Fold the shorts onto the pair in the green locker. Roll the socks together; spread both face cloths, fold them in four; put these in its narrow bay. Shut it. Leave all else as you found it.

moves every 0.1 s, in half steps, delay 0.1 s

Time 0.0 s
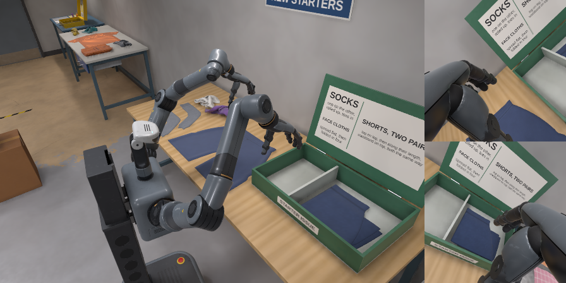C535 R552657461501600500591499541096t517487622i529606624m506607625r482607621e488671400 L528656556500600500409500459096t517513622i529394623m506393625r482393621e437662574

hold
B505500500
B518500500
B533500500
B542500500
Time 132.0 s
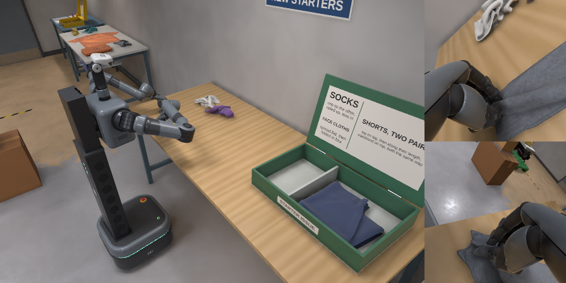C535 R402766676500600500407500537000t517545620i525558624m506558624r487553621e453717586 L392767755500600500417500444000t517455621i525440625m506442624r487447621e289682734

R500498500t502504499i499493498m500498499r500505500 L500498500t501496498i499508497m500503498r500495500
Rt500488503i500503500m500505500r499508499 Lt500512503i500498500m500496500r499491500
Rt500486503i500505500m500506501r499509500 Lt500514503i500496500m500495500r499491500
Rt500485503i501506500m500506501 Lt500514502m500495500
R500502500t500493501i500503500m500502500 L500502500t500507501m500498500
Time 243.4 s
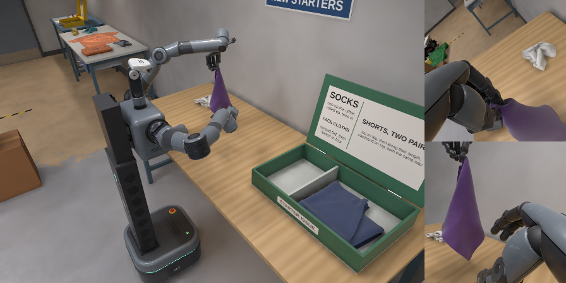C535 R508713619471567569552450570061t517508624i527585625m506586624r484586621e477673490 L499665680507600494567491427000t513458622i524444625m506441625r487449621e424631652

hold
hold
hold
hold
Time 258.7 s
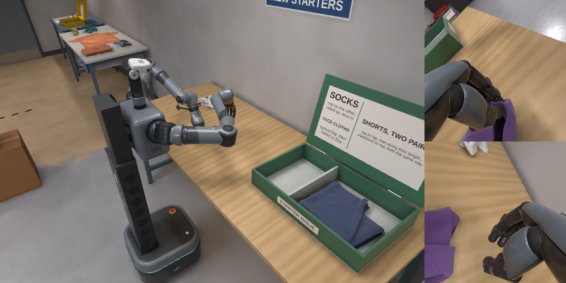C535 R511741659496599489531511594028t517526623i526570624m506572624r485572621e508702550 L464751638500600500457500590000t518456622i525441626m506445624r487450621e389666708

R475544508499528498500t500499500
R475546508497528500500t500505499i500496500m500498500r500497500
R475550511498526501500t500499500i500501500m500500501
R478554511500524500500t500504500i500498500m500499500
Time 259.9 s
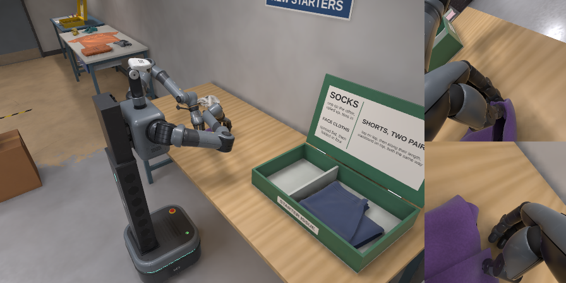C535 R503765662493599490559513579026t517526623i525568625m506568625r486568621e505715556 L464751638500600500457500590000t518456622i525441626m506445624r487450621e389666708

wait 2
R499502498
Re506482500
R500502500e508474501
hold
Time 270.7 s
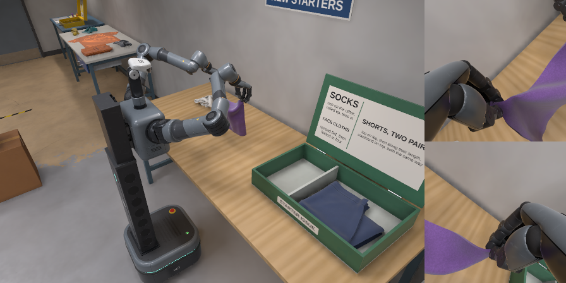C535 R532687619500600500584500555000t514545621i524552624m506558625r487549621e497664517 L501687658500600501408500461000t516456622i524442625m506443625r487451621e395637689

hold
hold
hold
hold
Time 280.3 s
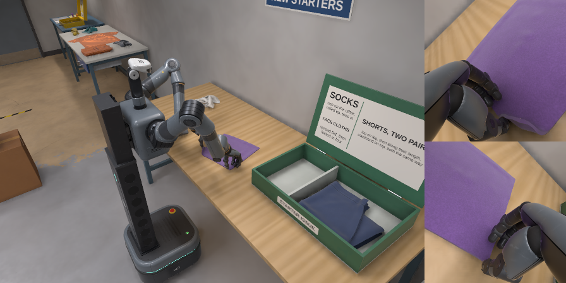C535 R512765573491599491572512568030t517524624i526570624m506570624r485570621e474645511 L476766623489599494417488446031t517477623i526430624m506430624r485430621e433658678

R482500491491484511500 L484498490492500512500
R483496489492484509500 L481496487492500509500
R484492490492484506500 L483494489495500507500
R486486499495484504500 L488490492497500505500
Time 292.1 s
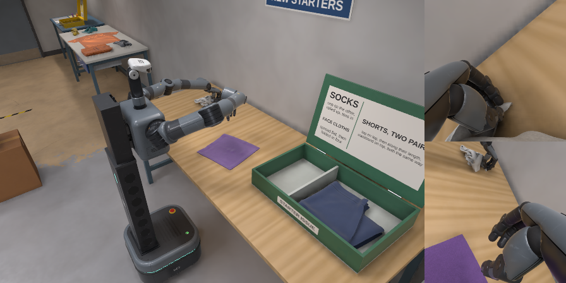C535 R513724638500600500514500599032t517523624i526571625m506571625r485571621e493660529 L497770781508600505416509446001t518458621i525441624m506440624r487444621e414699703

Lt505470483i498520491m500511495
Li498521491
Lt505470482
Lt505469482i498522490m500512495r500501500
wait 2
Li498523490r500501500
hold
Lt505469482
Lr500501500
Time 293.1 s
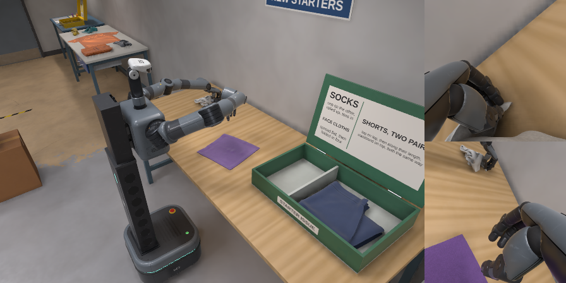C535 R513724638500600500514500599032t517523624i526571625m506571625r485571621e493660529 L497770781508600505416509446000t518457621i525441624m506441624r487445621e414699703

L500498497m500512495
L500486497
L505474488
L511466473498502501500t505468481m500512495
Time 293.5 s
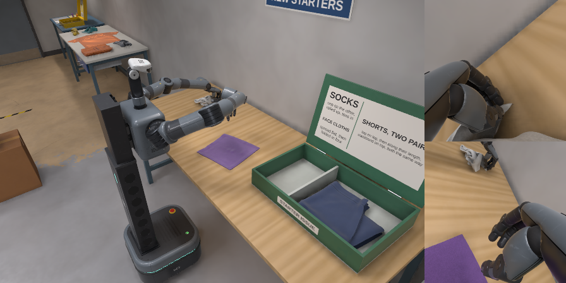C535 R513724638500600500514500599032t517523624i526571625m506571625r485571621e493660529 L497767779507600505416509446000t518457621i525441625m506441624r487446621e412696705

L514470457
L517482446498504501500i498524489m500512495
L518492440498504501500r500501500
L518498440497504503500e495458497
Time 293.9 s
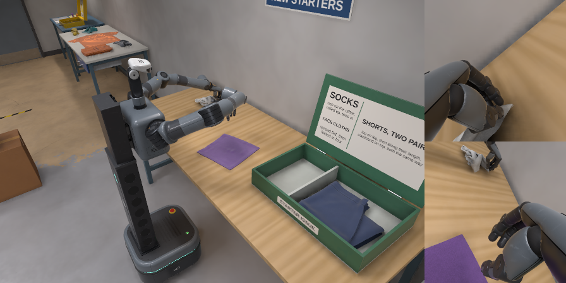C535 R513724638500600500514500599032t517523624i526571625m506571625r485571621e493660529 L501763769506600504415507448000t518457621i525441625m506441624r487446621e407686707

L518498440m500512495e502462496
L519498439498502501500
L518498438498504501500t505467481
L519498439498504501500m500512494
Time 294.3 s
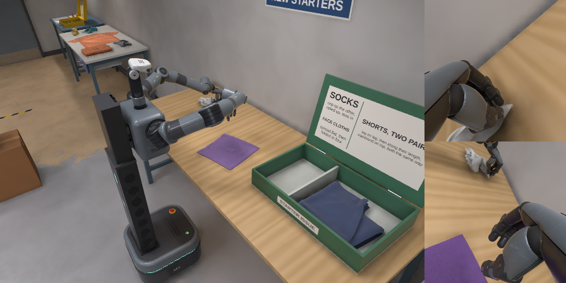C535 R513724638500600500514500599032t517523624i526571625m506571625r485571621e493660529 L504762756505600503414505450000t518457621i525441625m506442624r487447621e407679706

L518500440498502501500
L516502439498502504500r500501500
L516500439e506480492
L518498438498502501500
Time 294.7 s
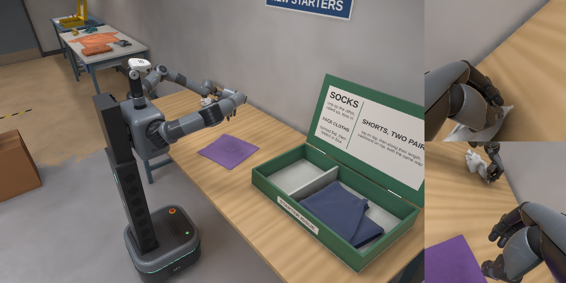C535 R513724638500600500514500599032t517523624i526571625m506571625r485571621e493660529 L508762743503600502413503451000t517457621i525441625m506442624r487448621e408675705

L519498439498502501500i498524489m500513494
L518500440497502503500
L516500439
L516500439498502501500
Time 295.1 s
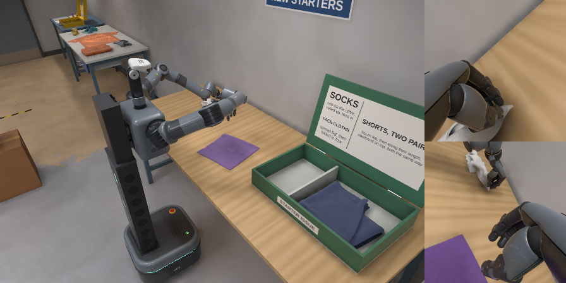C535 R513724638500600500514500599032t517523624i526571625m506571625r485571621e493660529 L512762730502600501412502452000t517457622i525441625m506442624r487448621e409673704

L516500439498502501500
L516500439500502503500e515492490
L514500446e517490489
L509500464498502501500
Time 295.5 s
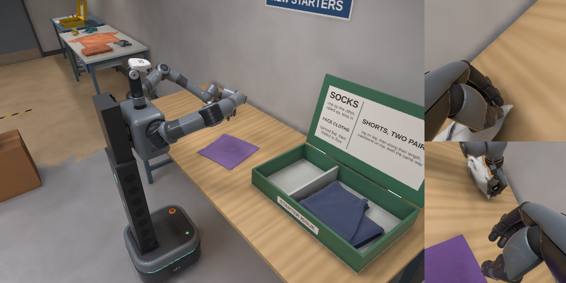C535 R513724638500600500514500599032t517523624i526571625m506571625r485571621e493660529 L515762717500600500412500453000t517457622i525441625m506442624r487448621e412672702

L505500478
L502500487
L501500492
hold
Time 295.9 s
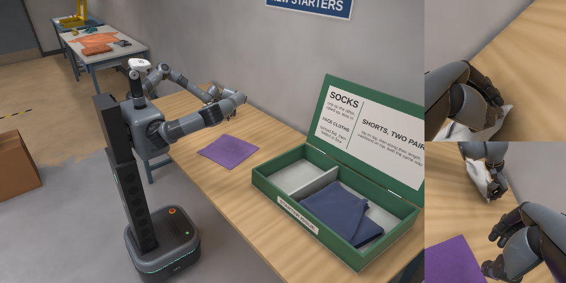C535 R513724638500600500514500599032t517523624i526571625m506571625r485571621e493660529 L516762714500600500411500454000t517457622i525441625m506442624r487448621e413672702

hold
L500500500
hold
L501500489
L498502467501504502500
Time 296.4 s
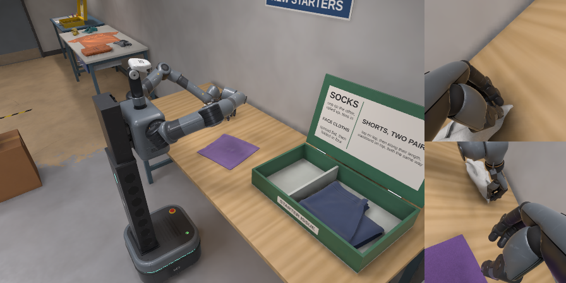C535 R513724638500600500514500599032t517523624i526571625m506571625r485571621e493660529 L516762713500600500411500454000t517457622i525441625m506442624r487448621e413672702

L498504452501506502500
L499504449500508500500
L499508449500508500500
L497512450500508500500
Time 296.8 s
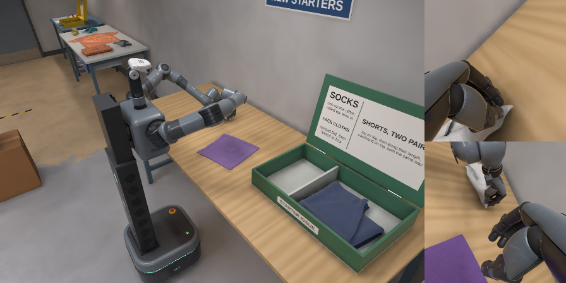C535 R513724638500600500514500599032t517523624i526571625m506571625r485571621e493660529 L515763702500600500409500458000t517457622i525441625m506442624r487448621e413672702

L497516450500508500500e507502496
L498518452500510500500
L499516462500508500500t505470483i498522490m500511495
Lt502484493i499513495m500506498r500497500
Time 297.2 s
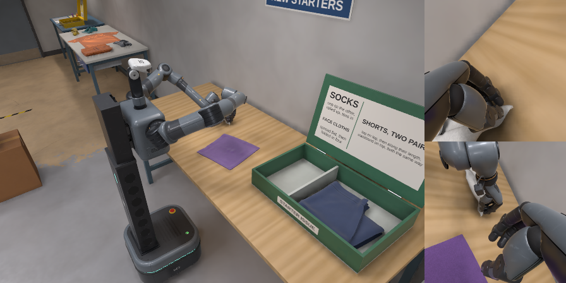C535 R513724638500600500514500599032t517523624i526571625m506571625r485571621e493660529 L515767693500600501407500464000t517457622i525442625m506442624r487448621e415674701

L499502496t500502500i500503499m500501500r499494500
Lt500508502i500499500m500499500r499493500
Lt500509502m500499500
Lt500508502m500498500
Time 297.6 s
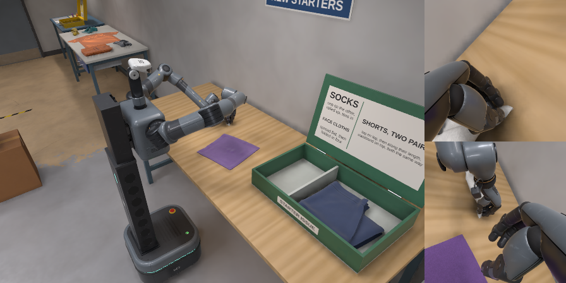C535 R513724638500600500514500599032t517523624i526571625m506571625r485571621e493660529 L515767692500600500407500464006t517464623i525441624m506441624r486441621e415674701

Lt500507500i500495500m500495500r500495500
Lt500504500
hold
hold
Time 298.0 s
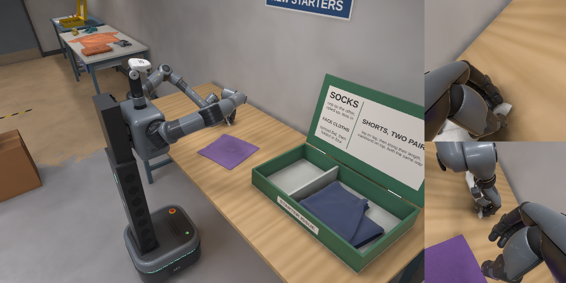C535 R513724638500600500514500599032t517523624i526571625m506571625r485571621e493660529 L515767692500600500407500464017t517470624i525437624m506437624r486436621e415674701

Lt500504500i500495500m500495500r500496500
Lt500504500
hold
Lm500499500
Lt500505500i500496500m500496500r500495500
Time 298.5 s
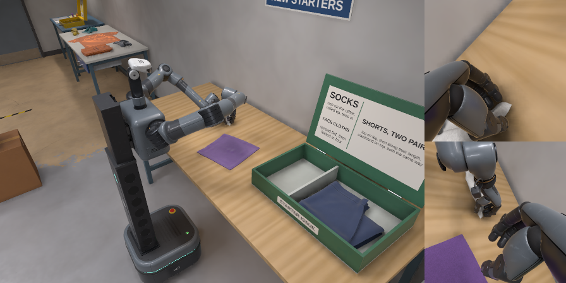C535 R513724638500600500514500599032t517523624i526571625m506571625r485571621e493660529 L515767692500600500407500464026t517474624i525432624m506432624r486433621e415674701

Lm500496500
hold
hold
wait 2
L500478500
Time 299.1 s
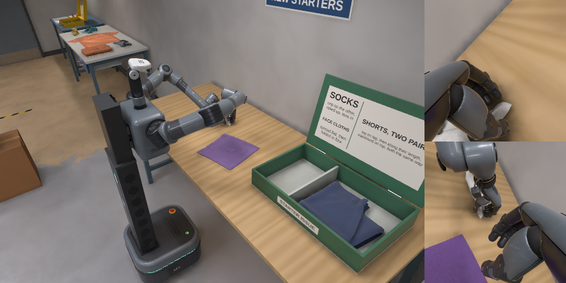C535 R513724638500600500514500599032t517523624i526571625m506571625r485571621e493660529 L515767692500600500407500464034t517478624i526428624m506428625r485428621e415674701

L498442501
L494416508500498500500
L480412517500492500500e466444497
L468418527500488500500e456448501
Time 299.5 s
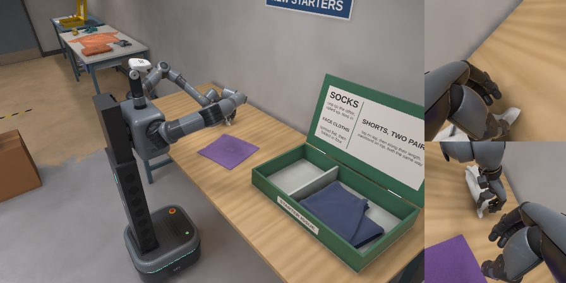C535 R513724638500600500514500599032t517523624i526571625m506571625r485571621e493660529 L514755693500600500407500463034t517478624i526428624m506428625r485428621e409665701

L459428535500486500500e446458504
L448438541498486501500e438468508
L442444546498488501500e431474508
L438452550501488502500
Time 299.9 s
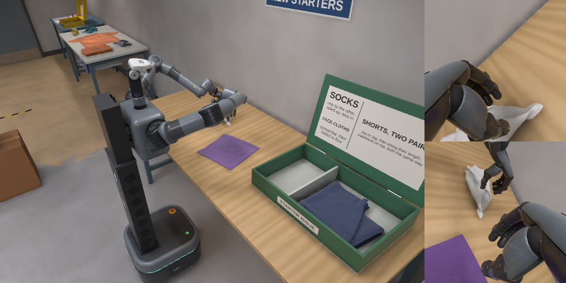C535 R513724638500600500514500599032t517523624i526571625m506571625r485571621e493660529 L504740701500600500411500454034t517478624i526428624m506428625r485428621e396657703

L433462551501488502500
L430474551498488501500
L427486554498486501500
L425496553500486503500
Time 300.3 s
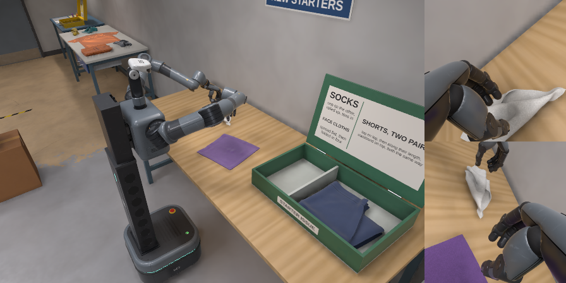C535 R513724638500600500514500599032t517523624i526571625m506571625r485571621e493660529 L490732712500600500416500446034t517478624i526428624m506428625r485428621e380658705

L423500552501486502500
L422500550500486500500
L421500549500488500500
L419500547500488500500
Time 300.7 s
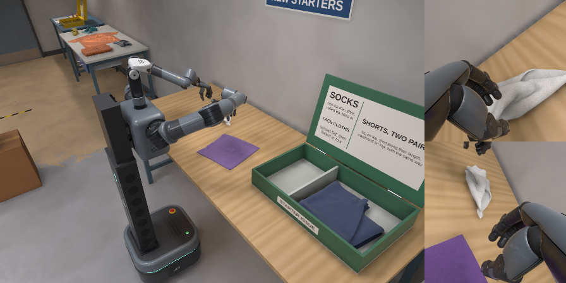C535 R513724638500600500514500599032t517523624i526571625m506571625r485571621e493660529 L474732723500600500422500438034t517478624i526428624m506428625r485428621e363662705

L421502546500488503500
L439502536500490503500
L470500517
hold
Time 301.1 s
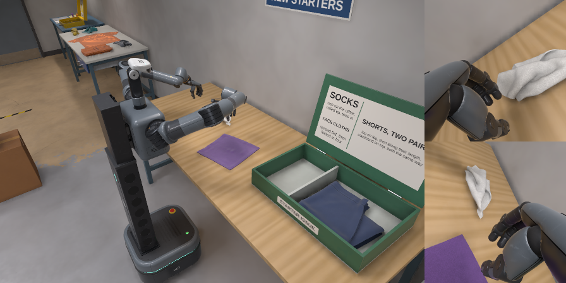C535 R512724638500600500514500599032t517523624i526571625m506571625r485571621e493660529 L459732732500600500427500432034t517478624i526428624m506428625r485428621e352667703

hold
hold
hold
hold
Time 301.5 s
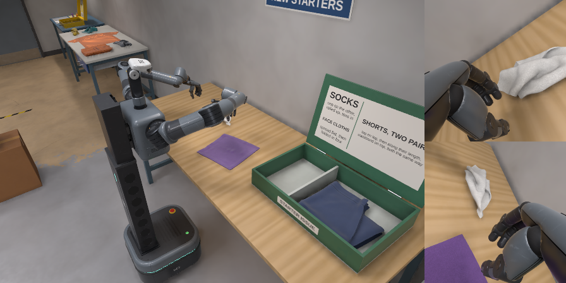C535 R513724638500600500514500599032t517523624i526571625m506571625r485571621e493660529 L459732732499600500427500432034t517478624i526428624m506428625r485428621e352667703

R500498497
R504498492
R504496486500500503500e495492491
R504492481e491488489
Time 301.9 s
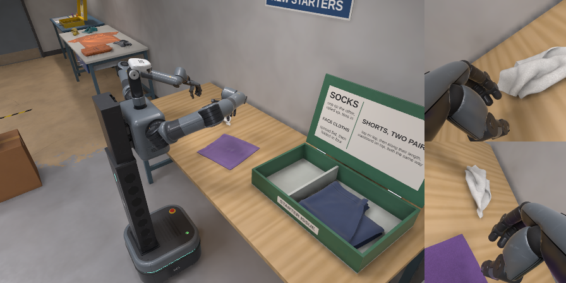C535 R513724637500600500514500599032t517523624i526571625m506571625r485571621e492660528 L459732732499600500427500432034t517478624i526428624m506428625r485428621e352667703

R506488476500500503500e489488483
R508486472500500506500e488488479
R510484465501500507500e487486475
R512482461502500506500e485488470
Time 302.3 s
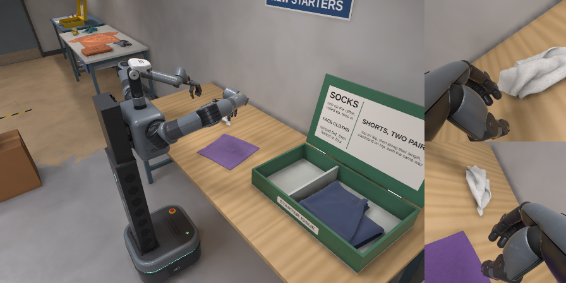C535 R514721631496600500514501599032t517523624i526571625m506571625r485571621e489657524 L459732732500600500427500432034t517478624i526428624m506428625r485428621e352667703

R510478460504500507500e483488467
R511474457508502509500e477488464
R512472456512502511500e476490460
R512468456514502514500e477494457
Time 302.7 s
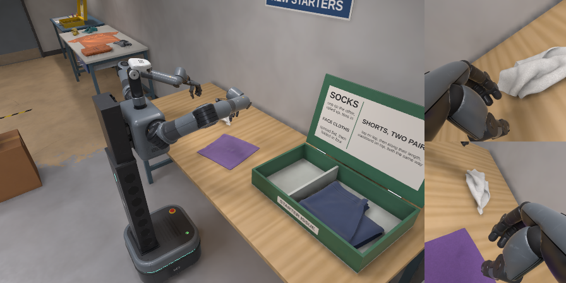C535 R517716623491599505515497599032t517523624i526571625m506571625r485571621e485654516 L459732732499600500427500432034t517478624i526428624m506428625r485428621e352667703

R512466453517502514500e475498455
R512464453523502515500e474504451
R512460456527504516500e476512450
R512460458533504517500e477516451
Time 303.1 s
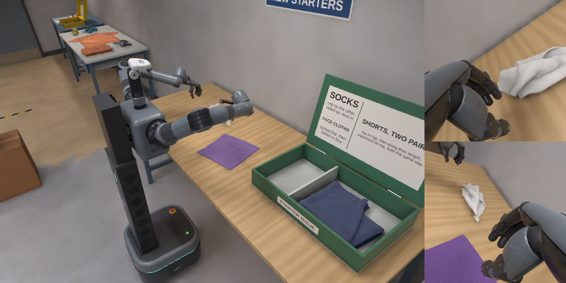C535 R519708613480596520517484597032t517523624i526571625m506571625r485571621e480655505 L459732732499600500427500432034t517478624i526428624m506428625r485428621e352667703

R513460460538504517500e477522451
R516460463544504518500e481530453
R516464466548506520500e485540455
R517468470552508521500e489544459
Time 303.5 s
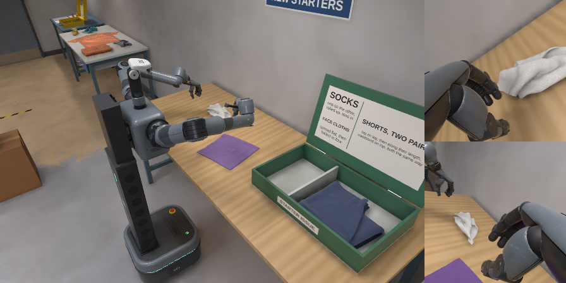C535 R522699606470582548524458588032t517523624i526571625m506571625r485571621e475662495 L459732732499600500427500432034t517478624i526428624m506428625r485428621e352667703

R519472476554508520500e494550465
R520480480555510522500e500556472
R521490488555512524500e508560478
R526500496552514524500e516568484
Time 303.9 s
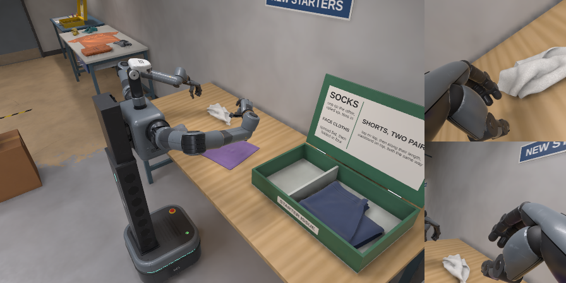C535 R526692602463552577538433563032t517523624i526571625m506571625r485571621e475673488 L459732732500600500427500432034t517478624i526428624m506428625r485428621e352667703

R543512514541522523500e523576493
R574536529518530524500e533578508
R591548546498532523500e543576526
R588556567488528523500e551572538
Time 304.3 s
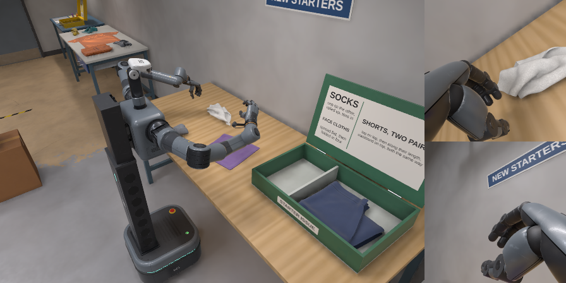C535 R538695607471526592559429539032t517523624i526571625m506571625r485571621e482690490 L459732732500600500427500432034t517478624i526428624m506428625r485428621e352667703

R569562585481522524500e553564550
R547566602477514525500e557550564
R526570614473508523500e554546573
R507564623467504520500e554532583
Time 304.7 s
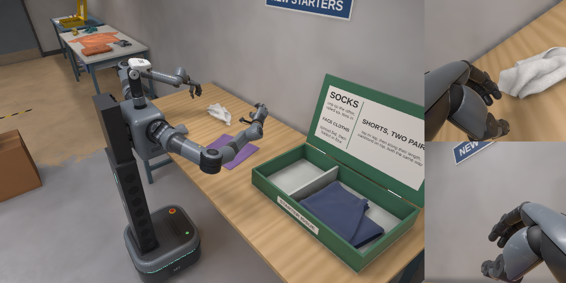C535 R550709626477534591575446539032t517523624i526571625m506571625r485571621e494701503 L459732732499600500427500432034t517478624i526428624m506428625r485428621e352667703

R487562627463500515500
R470558625459496511500
R456554621457494505500
R447548610455492499500
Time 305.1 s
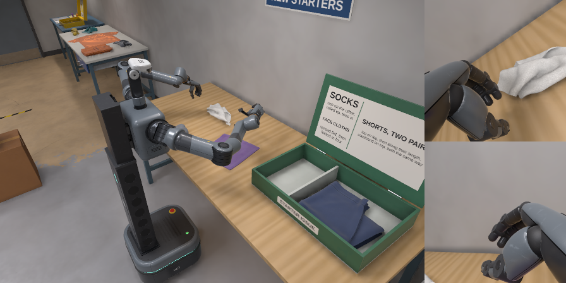C535 R545723653470554578578466553032t517523624i526571625m506571625r485571621e505702524 L459732732499600500427500432034t517478624i526428624m506428625r485428621e352667703

R442546599455492496500
R440540584455492491500e519472597
R442534570457492486500e512462592
R447526558457492484500e504460586
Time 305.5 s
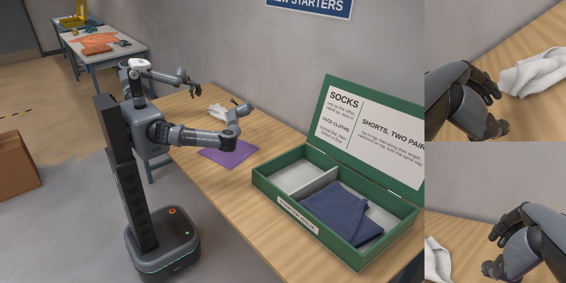C535 R533734673468578554573483567032t517523624i526571625m506571625r485571621e509697544 L459732732499600500427500432034t517478624i526428624m506428625r485428621e352667703

R452522546459494482500e499460582
R459518535462494480500e494456573 Le496506501
R464514525466496479500e490460566
R471508519469496479500e487460556
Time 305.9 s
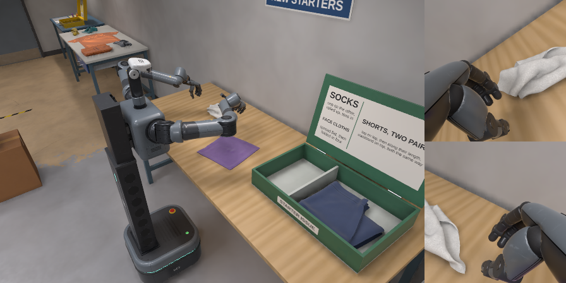C535 R523739681478593528568494573032t517523624i526571625m506571625r485571621e508688560 L459732732499600500427500432034t517478624i526428624m506428625r485428621e352667703

R478502514473498481500e486462551
R484500509476500481500e485468544
R487498506480500483500e485472539
R490498503483500486500e486476530
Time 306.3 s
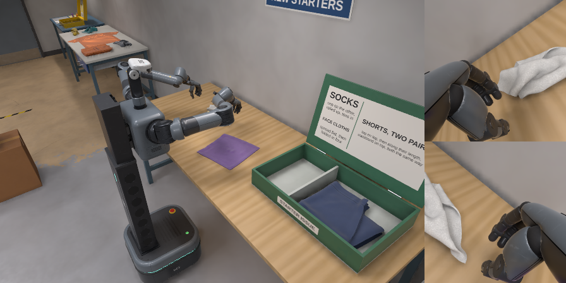C535 R519740683492599509567499574032t517523624i526571625m506571625r485571621e505681570 L459732732500600500427500432034t517478624i526428624m506428625r485428621e352667703

R494496502487500488500e490484522
R497498500491500492500
R497498500496498495500
hold
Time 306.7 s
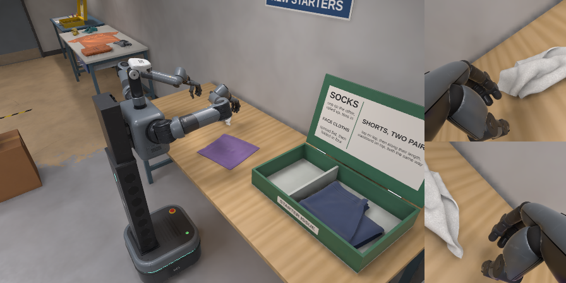C535 R518740683499600500567500574032t517523624i526571625m506571625r485571621e503679574 L459732732500600500427500432034t517478624i526428624m506428625r485428621e352667703

R500498500499500498500
hold
hold
R496506508501504502500 L513506502
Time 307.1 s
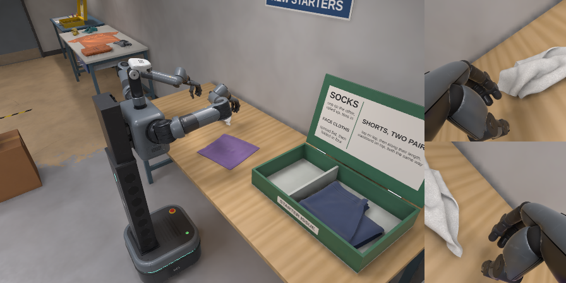C535 R518740683500600500567500575032t517523624i526571625m506571625r485571621e503679574 L459732732499600500427500432034t517478624i526428624m506428625r485428621e352667703

R492512515501506502500r500501500 L527514504500498500500t500499500i500501500m500501500r500501500
R488520523500508500500 L544524505500494500500
R488526529500512500500t500499500i500501500m500501500e483506538 L552532506500494500500t500498500i500502500m500502500r500502500
R488530529500514500500e481512540 L553538507500494497500t500495499i500501500m500501500e564492514
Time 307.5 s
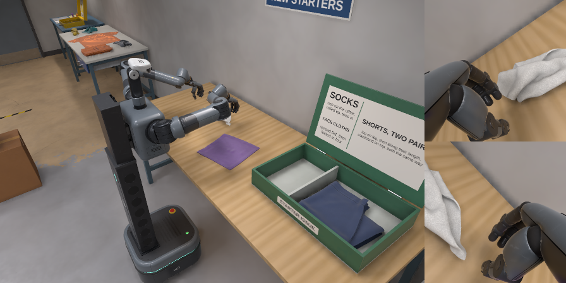C535 R517743687500600500570500571032t517522624i526571625m506571625r485572621e501681580 L466736733499600500429500430033t517478624i526429624m506429624r485429621e362666706

R488532526500514500500m500501500r500501500e483520535 L549542506500492497500t500498500i500501500m500502500r500502500
R490536522500514500500e483524533 L545546501502492499500t500497500i500501500m500501500
R494538518502516499500e483522530 L541552499t501494499i500504500m500502500
R496540514502516499500 L534556500500498500500t500501500i500501500m500501500
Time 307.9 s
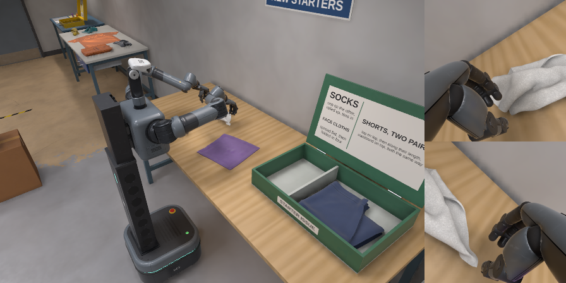C535 R514750692499600500578501563033t516522624i526572625m506572625r485572621e497685587 L476746733500600500432500426027t517474624i526431624m506431624r485431621e375666708

R498538513500514500500 L528556500
R498530507500510500500 L519546497m500499500
R500518503500506500500 L512530498
R500510500 L506516498
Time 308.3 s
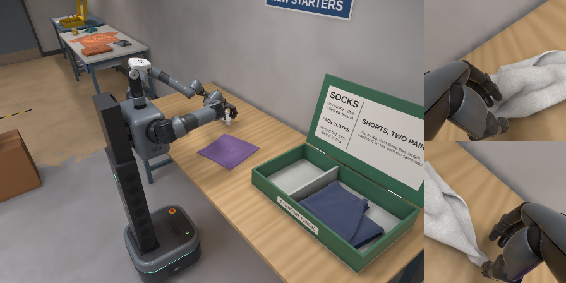C535 R514757695499600500583500556034t516522624i526572625m506572625r485573621e495689591 L482756733499600499433499426028t517475623i525431624m506431624r485431621e383669709

R500508500500502500500 L503508497502500499500
hold
L500502500
hold
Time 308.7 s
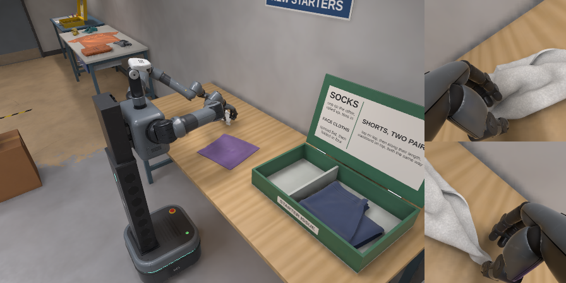C535 R514759695499600500584501555034t516522624i526572625m506572625r485573621e494690591 L482758733500600500433500426029t517476623i525431624m506431624r485431621e383670709

hold
R502514499 L497516497503500497500
R502530499 L496534495506500495500
R500538500499500498500 L496542495508500494500
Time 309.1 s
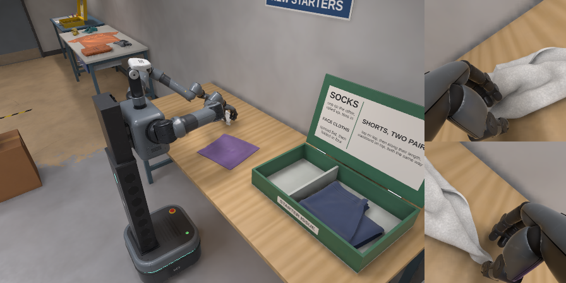C535 R514762694499600500584501555034t516522624i526572625m506572625r485573621e494692592 L482762733502600502433503426029t517476623i525431624m506431624r485431621e383672710

R501532502500500497500 L497538497505500493500
R500520500 L497524497503500495500
hold
hold
